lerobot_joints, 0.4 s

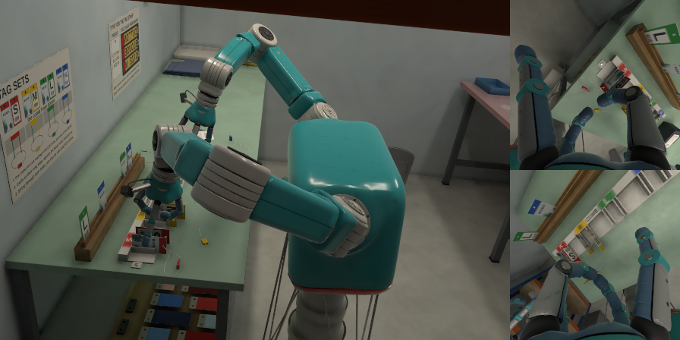R joints 127 65 -91 120 -71 71 76, 416 -133 230, 29 13 -95, -95 -4 -30, 0, tips 0 -5 111, 75 0 122, 0 6 111, -83 0 119. L joints 126 67 -103 117 -68 62 68, 439 160 186, 20 -17 -96, 98 0 21, 13, tips 0 13 111, 93 0 111, 0 -13 111, -93 0 111. Torso joints 315. Base. Camera 218 1046 788, 1 -89 -46, -100 -5 8
{"right_j1.pos": 127.0, "right_j2.pos": 64.8, "right_j3.pos": -91.4, "right_j4.pos": 120.0, "right_j5.pos": -71.3, "right_j6.pos": 70.6, "right_j7.pos": 76.1, "right_grip.pos": 0, "right_thumb_x.pos": 0.0, "right_thumb_y.pos": -5.4, "right_thumb_z.pos": 111.4, "right_index_x.pos": 75.2, "right_index_y.pos": 0.0, "right_index_z.pos": 121.9, "right_middle_x.pos": 0.0, "right_middle_y.pos": 6.5, "right_middle_z.pos": 111.2, "right_ring_x.pos": -83.0, "right_ring_y.pos": 0.0, "right_ring_z.pos": 118.8, "left_j1.pos": 126.4, "left_j2.pos": 66.9, "left_j3.pos": -102.9, "left_j4.pos": 117.2, "left_j5.pos": -67.7, "left_j6.pos": 61.7, "left_j7.pos": 67.7, "left_grip.pos": 10, "left_thumb_x.pos": 0.0, "left_thumb_y.pos": 13.2, "left_thumb_z.pos": 111.1, "left_index_x.pos": 93.2, "left_index_y.pos": 0.0, "left_index_z.pos": 111.2, "left_middle_x.pos": 0.0, "left_middle_y.pos": -13.2, "left_middle_z.pos": 110.9, "left_ring_x.pos": -93.4, "left_ring_y.pos": 0.0, "left_ring_z.pos": 111.0, "t1.pos": 314.6, "forward.pos": 0.0, "left.pos": 0.0, "turn_left.pos": 0.0}

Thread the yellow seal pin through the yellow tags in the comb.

{"right_j1.pos": 119.8, "right_j2.pos": 60.0, "right_j3.pos": -97.7, "right_j4.pos": 124.5, "right_j5.pos": -79.5, "right_j6.pos": 66.0, "right_j7.pos": 78.0, "right_grip.pos": 0, "right_thumb_x.pos": 0.0, "right_thumb_y.pos": 1.0, "right_thumb_z.pos": 105.9, "right_index_x.pos": 75.8, "right_index_y.pos": 0.0, "right_index_z.pos": 121.8, "right_middle_x.pos": 0.0, "right_middle_y.pos": -2.0, "right_middle_z.pos": 104.8, "right_ring_x.pos": -84.7, "right_ring_y.pos": 0.0, "right_ring_z.pos": 117.4, "left_j1.pos": 126.3, "left_j2.pos": 66.8, "left_j3.pos": -103.0, "left_j4.pos": 117.2, "left_j5.pos": -67.9, "left_j6.pos": 61.6, "left_j7.pos": 67.7, "left_grip.pos": 11, "left_thumb_x.pos": 0.0, "left_thumb_y.pos": 13.2, "left_thumb_z.pos": 111.1, "left_index_x.pos": 96.7, "left_index_y.pos": 0.0, "left_index_z.pos": 107.9, "left_middle_x.pos": 0.0, "left_middle_y.pos": -13.5, "left_middle_z.pos": 111.1, "left_ring_x.pos": -96.5, "left_ring_y.pos": 0.0, "left_ring_z.pos": 108.0, "t1.pos": 315.8, "forward.pos": 0.0, "left.pos": 0.0, "turn_left.pos": 0.0}
